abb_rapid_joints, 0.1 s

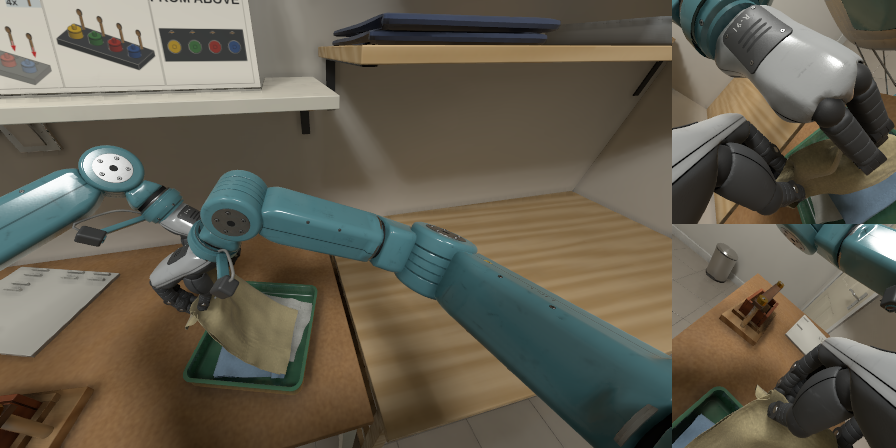R joints 84 -1 -67 89 68 -72 4, 443 166 195, 1 5 -100, 19 98 5, 0, tips 15 41 123, 21 57 125, 5 54 125. L joints 92 39 -71 85 112 -81 -56, 522 140 195, 0 0 -100, 19 98 0, 0, tips 16 -34 125, 21 -48 125, 3 -46 125. Torso joints 230. Base. Head -12 38. Camera 185 -18 536, 77 -16 -62, -21 -98 0
T_ROB_R: MoveAbsJ [84.2,-1.5,-67.5,89.3,68.2,-72.1,4.4], vmax, fine, tool0;
T_ROB_R: g_MoveTo 0.0;
T_ROB_R: Set_thumb [15.4,41.4,122.5];
T_ROB_R: Set_index [20.5,56.6,125.1];
T_ROB_R: Set_middle [4.8,54.3,124.7];
T_ROB_L: MoveAbsJ [91.9,39.0,-71.2,85.1,112.2,-80.8,-56.2], vmax, fine, tool0;
T_ROB_L: g_MoveTo 0.0;
T_ROB_L: Set_thumb [16.2,-34.3,125.0];
T_ROB_L: Set_index [21.3,-47.7,124.8];
T_ROB_L: Set_middle [3.2,-46.3,125.0];
Set_torso [230.1];
Set_base [0.0,0.0,0.0];
Set_head [-12.0,38.1];

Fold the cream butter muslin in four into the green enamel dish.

T_ROB_R: MoveAbsJ [84.2,-1.6,-67.4,89.1,68.2,-72.0,4.3], vmax, fine, tool0;
T_ROB_R: Set_thumb [18.6,65.0,111.4];
T_ROB_R: Set_index [19.7,38.0,116.8];
T_ROB_R: Set_middle [5.0,45.1,119.8];
T_ROB_L: MoveAbsJ [92.0,39.0,-71.3,85.1,112.1,-80.9,-56.2], vmax, fine, tool0;
T_ROB_L: Set_thumb [18.8,-66.9,110.1];
T_ROB_L: Set_index [18.2,-27.7,114.6];
T_ROB_L: Set_middle [5.1,-37.3,119.7];
Set_base [0.0,0.2,0.0];
Set_head [-12.1,38.1];
